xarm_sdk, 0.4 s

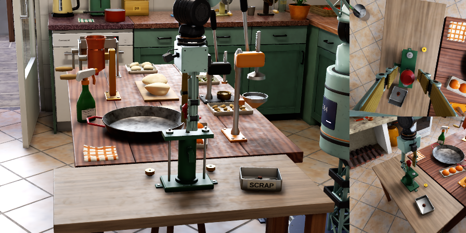R 817 434 985, 0 0 -100, 1 -100 0, 74. Camera 1190 2127 1562, -18 -93 -31, -98 18 1
arm.set_servo_cartesian([816.9, 433.9, 985.3, -179.9, -0.1, 0.5])
arm.set_gripper_position(359)

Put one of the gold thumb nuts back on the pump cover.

arm.set_servo_cartesian([751.8, 420.8, 991.6, -180.1, 0.2, 0.5])
